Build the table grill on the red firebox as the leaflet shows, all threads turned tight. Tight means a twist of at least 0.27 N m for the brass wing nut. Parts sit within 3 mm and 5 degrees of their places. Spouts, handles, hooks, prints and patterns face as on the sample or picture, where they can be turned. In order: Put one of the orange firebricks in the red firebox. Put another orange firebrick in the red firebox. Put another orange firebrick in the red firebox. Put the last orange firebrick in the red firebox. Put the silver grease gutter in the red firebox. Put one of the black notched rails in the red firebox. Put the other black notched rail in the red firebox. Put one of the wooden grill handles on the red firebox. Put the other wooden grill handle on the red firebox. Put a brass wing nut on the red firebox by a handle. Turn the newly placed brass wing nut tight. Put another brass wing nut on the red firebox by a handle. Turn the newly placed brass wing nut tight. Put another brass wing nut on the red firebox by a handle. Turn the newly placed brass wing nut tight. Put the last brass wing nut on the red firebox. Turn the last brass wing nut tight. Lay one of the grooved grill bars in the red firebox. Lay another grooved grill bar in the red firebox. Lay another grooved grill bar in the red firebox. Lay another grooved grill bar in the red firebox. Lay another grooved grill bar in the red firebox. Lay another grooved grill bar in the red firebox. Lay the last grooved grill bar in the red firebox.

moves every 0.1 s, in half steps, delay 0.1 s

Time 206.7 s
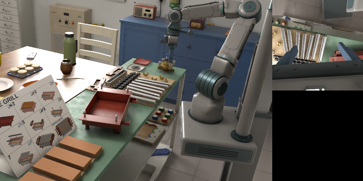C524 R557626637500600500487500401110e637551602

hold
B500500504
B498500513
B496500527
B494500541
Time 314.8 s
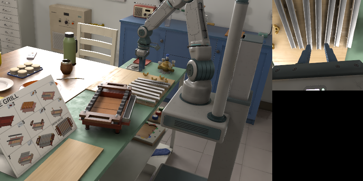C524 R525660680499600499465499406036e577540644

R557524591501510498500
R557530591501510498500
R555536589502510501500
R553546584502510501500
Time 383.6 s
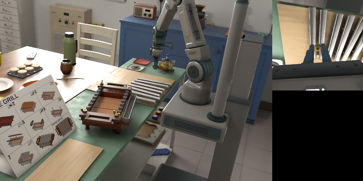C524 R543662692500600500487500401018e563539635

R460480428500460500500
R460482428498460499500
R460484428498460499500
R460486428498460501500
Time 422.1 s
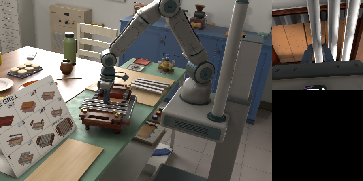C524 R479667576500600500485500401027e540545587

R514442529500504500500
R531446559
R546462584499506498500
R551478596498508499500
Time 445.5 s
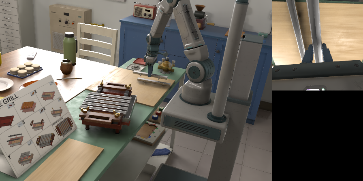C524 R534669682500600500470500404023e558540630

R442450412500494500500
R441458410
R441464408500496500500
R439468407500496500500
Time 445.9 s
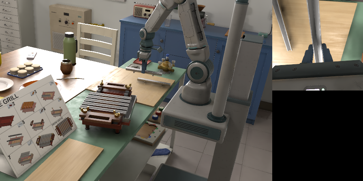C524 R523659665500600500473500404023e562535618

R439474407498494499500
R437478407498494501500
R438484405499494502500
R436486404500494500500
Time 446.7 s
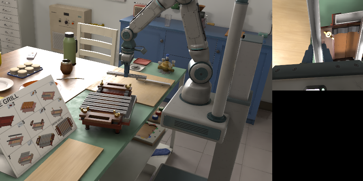C524 R498653627500600500480500402023e559535606

R439516409500494500500e452518465
R442526412500496500500
R454536428499496502500
R470542454
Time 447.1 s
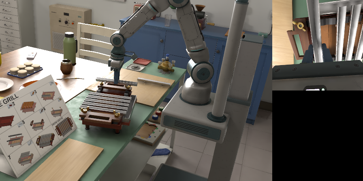C524 R485657608501600500483500401023e548539599

R487534480
R497516495498500499500
R500502500
hold
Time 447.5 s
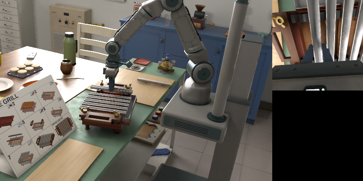C524 R483663604500600500485500401023e544541598

hold
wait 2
R504496501
hold
hold
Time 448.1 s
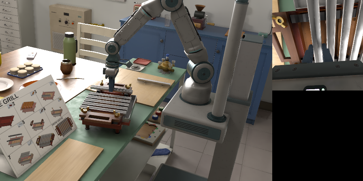C524 R483663604501600499485500401023e545541598

hold
R500504500
R500512500502500501500
R500518500
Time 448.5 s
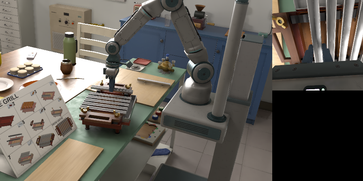C524 R483665604500600500485500401023e544542598

R500522500
R500520500
R500516500
R500508500
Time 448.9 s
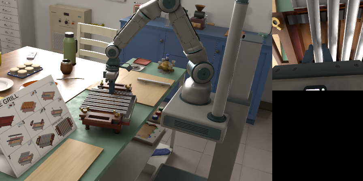C524 R483668604500600500484500401023e541543598

hold
hold
hold
R500502500500500500510
R500502500500500500504
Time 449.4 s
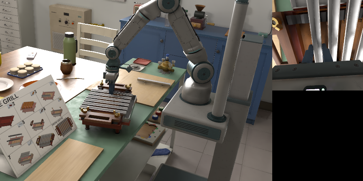C524 R483669604500600500485500401032e541544598

R500498500
R501476502
R506456508
R522446533500502500500
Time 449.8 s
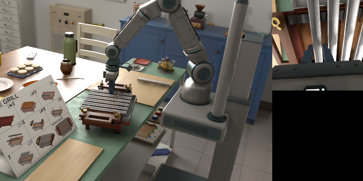C524 R484663605500600500485500401027e544542598

R537450559
R550462579500504500500
R558474588500504500500
R559484590500504500500
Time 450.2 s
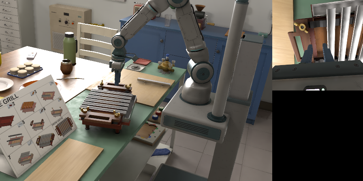C524 R492657618500600500482500402027e554536604

R558488594500504500500
R559494592500504500500
R559498592501504498500
R559500592501504498500
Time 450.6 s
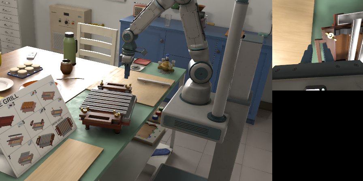C524 R504655637500600500480500402027e561534609

R559502592500504500500
R561506593500504500500
R561510593500504500500
R559514592501504498500
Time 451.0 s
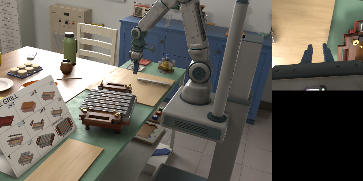C524 R516656656500600499477499403027e563534615

R557516591501506498500
R557518591
R557522591502504501500
R557526589502504501500
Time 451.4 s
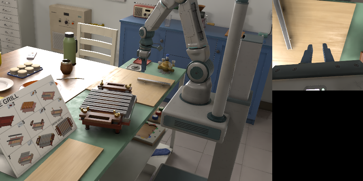C524 R528660674500600500474500403027e561537624

R556532587500504500500
R554540586500504500500e480530561
R553548582e481534567
R546556572502504501500
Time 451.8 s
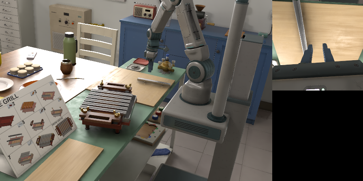C524 R539668692500600499471500404027e558542637

R539564561
R526564541
R513554520
R505530506500502500500
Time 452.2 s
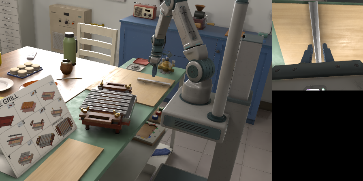C524 R545680701500600500470500405027e556550650

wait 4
R500500500
hold
R498500499
hold
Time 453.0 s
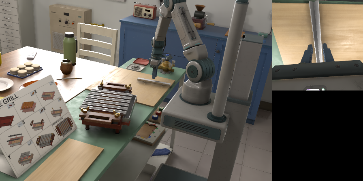C524 R545681701500600500469500405027e556551651

hold
hold
R500510500500500500508
R500522500
R500532500
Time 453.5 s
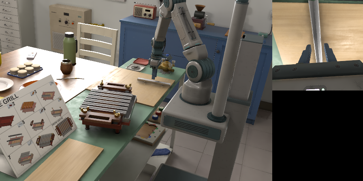C524 R545683701500600500469500405035e555552652

R502532501
R500530500
R500524500
R501514498
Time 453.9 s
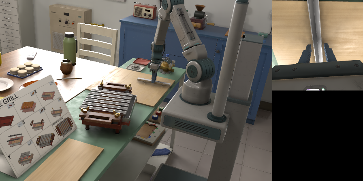C524 R545689701500600500469500405035e554555656

hold
R500500500
hold
hold
R500500500500500500465
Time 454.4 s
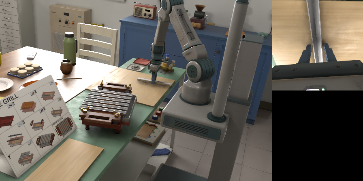C524 R545690701500600500469500405035e554555656

hold
hold
hold
R500488500
R500466500
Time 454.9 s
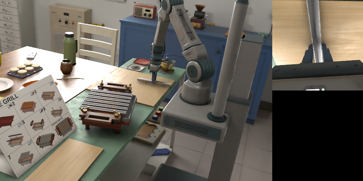C524 R545690700500600500469500405023e554555656

R496436493501498498500
R489412482
R476404466500498500500
R468408453500498500500
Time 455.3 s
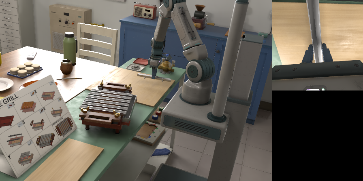C524 R544677698501600500470500405023e557546644

R459418440500496500500
R452426430500496500500
R447436424500496500500
R444444421500496500500
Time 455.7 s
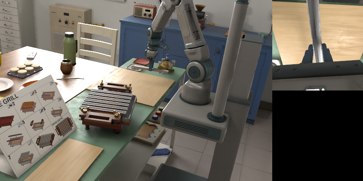C524 R535661686500600500472500404023e561538628

R443452417500496500500
R442456414498496501500
R442462414498496501500
R440466414500496500500
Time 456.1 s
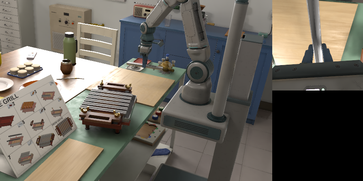C524 R523651669500600500475500403023e566534618

R438470411500494500500
R437472409
R438476411500496500500
R438480411500496500500
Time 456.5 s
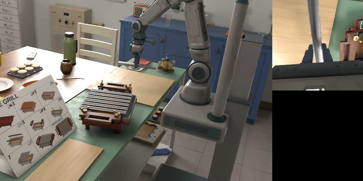C524 R511646651500600500478500402023e568532611

R437484409500494500500
R436486411
R437492409498496501500
R437496409498494501500
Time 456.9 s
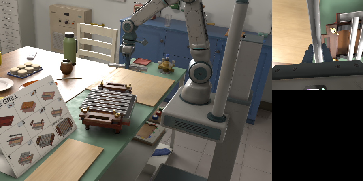C524 R498643633501600500481501402023e564533607

R438506411
R441520416500496500500e451518473
R454544435
R476574466
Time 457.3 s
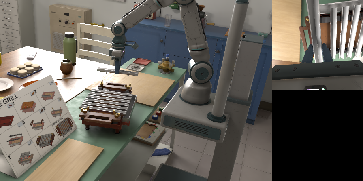C524 R486646616501600500484500401023e555536603

R496584493
R503574503
R502546501
R502520501
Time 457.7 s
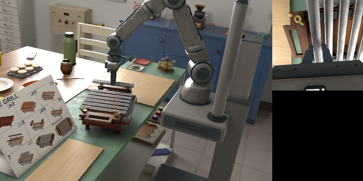C524 R484661613500600500484500401023e545541603

hold
hold
hold
R500504500
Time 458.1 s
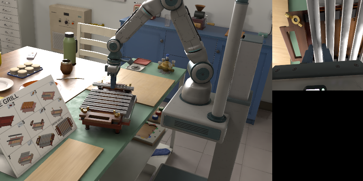C524 R484663613500600500484500401023e545541603

R500510500
R500518500
R500522500
R502522501
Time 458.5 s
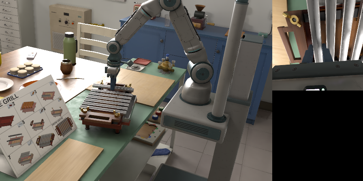C524 R484667613501600500484500401023e543542603

R502516501
hold
R500502500
hold
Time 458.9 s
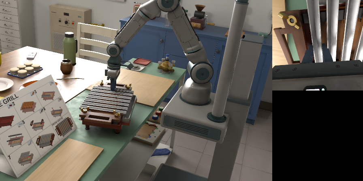C524 R484669613500600500484500401023e541543603

R500498500
hold
R502500501500500500510
R500500500500500500504
R501486498
R500462500
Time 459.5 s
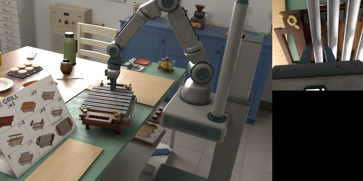C524 R484669613500600500484500401027e542543603

R504432501
R508408500
R520394497
R530388496
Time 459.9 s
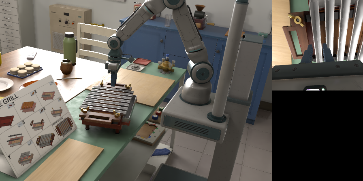C524 R485654613500600500484500401027e554537603

R545394496
R557406496
R562432493
R556466493
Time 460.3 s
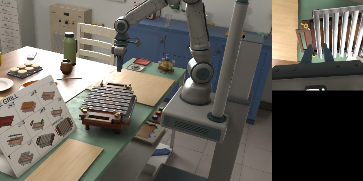C524 R495634612500600500484500401027e573531603

R539492495
R519502499
hold
hold
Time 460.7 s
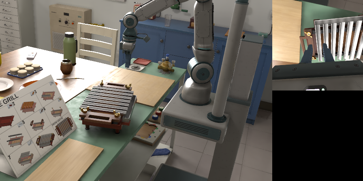C524 R501631611500600500484500401027e578530603

hold
R500500500500500500540
R500500500500500500540
R500500500500500500540
